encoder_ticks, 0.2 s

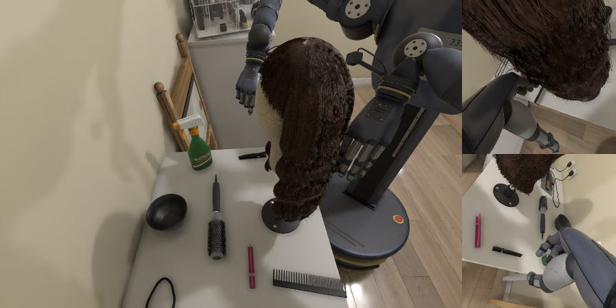R joints 40 112 -60 132 87 -28 -3, 370 -390 181, 6 -8 -99, 88 48 1, 18, tips 15 23 124, 16 70 125, 6 43 74, -10 40 66, -21 39 60. L joints 84 14 -78 120 52 -108 94, 440 -26 253, 0 0 -100, -100 0 0, 96, tips 15 12 123, 21 -106 124, 4 -106 125, -13 -107 122, -28 -104 102. Torso joints 672. Camera 870 60 659, -45 -53 -72, -70 71 -8
2505,3324,1366,3551,3042,1731,2009,18,15,23,124,16,70,125,6,43,74,-10,40,66,-21,39,60,3004,2210,1162,3408,2643,814,3122,96,15,12,123,21,-106,124,4,-106,125,-13,-107,122,-28,-104,102,672

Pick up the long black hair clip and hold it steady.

2461,3242,1326,3536,2913,1774,2002,14,15,26,123,16,66,124,6,43,74,-10,40,66,-21,39,60,3004,2210,1162,3408,2644,814,3122,96,15,12,123,21,-106,124,4,-106,125,-13,-107,122,-28,-104,102,672
